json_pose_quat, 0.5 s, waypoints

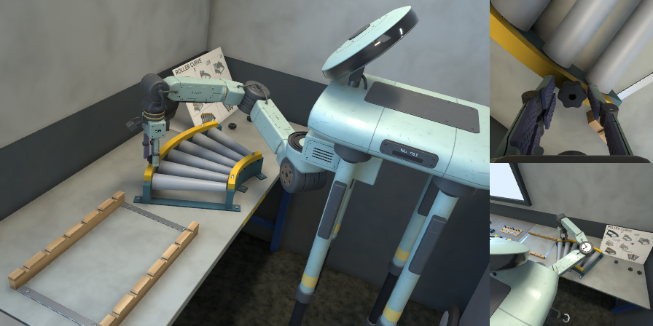R 708 65 902, 0 0 -100, -79 61 0, 44. Base. Camera 33 1082 1668, 28 -80 -53, -90 -41 14
{"arm": {"position": [0.708, 0.065, 0.902], "rotation": [0.001, 0.441, -0.898, 0.000], "gripper": 0.044}, "base": [0.000, 0.000, 0.000]}

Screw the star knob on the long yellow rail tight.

{"arm": {"rotation": [0.000, 0.858, -0.514, 0.000]}}
